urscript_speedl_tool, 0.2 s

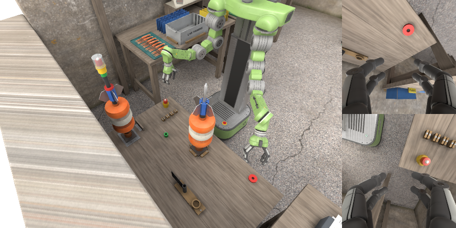R -71 1042 1215, -1 100 0, -54 0 -84, 54, tips 18 -35 146, 18 35 147, -18 34 147, -18 -35 146. L 410 1027 492, -11 81 -57, 98 0 -19, 65, tips 18 40 147, 18 -41 147, -18 -40 147, -18 40 146. Base. Camera 1235, -4 77 64, 100 6 0

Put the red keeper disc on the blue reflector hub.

speedl(in_tool([0.002, 0.000, -0.001, 0.00, 0.00, 0.00]), a=5) # right
rq_move(145) # right
set_thumb([0.000, 0.000, 0.000]) # right
set_index([0.000, 0.000, 0.000]) # right
set_middle([0.000, 0.000, 0.000]) # right
set_ring([0.000, 0.000, 0.000]) # right
speedl(in_tool([0.110, 0.085, 0.260, 0.00, 0.00, 0.00]), a=5) # left
rq_move(125) # left
set_thumb([0.000, 0.000, 0.000]) # left
set_index([0.000, 0.000, 0.000]) # left
set_middle([0.000, 0.000, 0.000]) # left
set_ring([0.000, 0.000, 0.000]) # left
set_base([0.000, 0.000, 0.00])
